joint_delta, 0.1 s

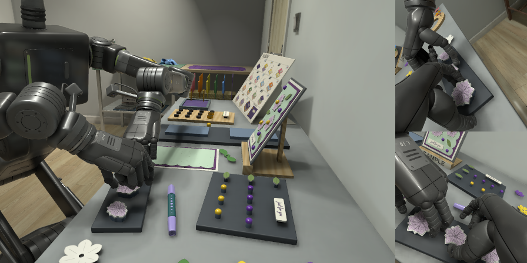R joints 77 47 -64 92 90 -55 7, 576 -142 40, -12 33 -94, 82 57 9, 35, tips 15 12 124, 15 80 126, 7 44 74, -10 40 66, -21 39 60. L joints 83 18 -74 91 71 -60 5, 524 -77 24, 3 -5 -100, -42 90 -6, 67, tips 15 -6 125, 24 -88 125, 6 -88 126, -10 -40 66, -22 -39 59. Torso joints 180. Base. Camera 956 -507 325, -50 80 -32, 84 54 3

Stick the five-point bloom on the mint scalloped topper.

R490508511510504523490496t500502500i500498500m500500500r500499499l500500500 L498496495493504494497501t500499500i500500500m500500501r500500500l500500500 B500500500
